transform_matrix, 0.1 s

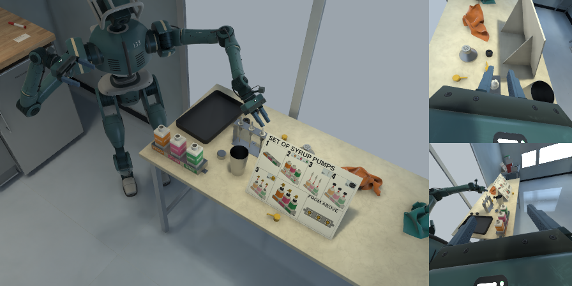R 320 -211 444, 64 73 -23, 75 -67 -3, 110. L 666 481 224, 73 29 -62, 37 -93 0, 30. Base. Camera 1696 -224 1420, -62 27 -74, 39 92 1
right matrix: 0.174 0.746 0.643 0.320 0.148 -0.666 0.731 -0.211 0.974 -0.032 -0.226 0.444; gripper: 0.110
left matrix: 0.576 0.369 0.730 0.666 0.227 -0.929 0.291 0.481 0.785 -0.002 -0.619 0.224; gripper: 0.030
base: 0.000 0.000 0.000

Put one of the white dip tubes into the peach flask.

right matrix: 0.174 0.746 0.643 0.320 0.148 -0.666 0.732 -0.211 0.974 -0.032 -0.226 0.444
left matrix: 0.574 0.370 0.731 0.667 0.226 -0.929 0.292 0.482 0.787 -0.002 -0.617 0.218
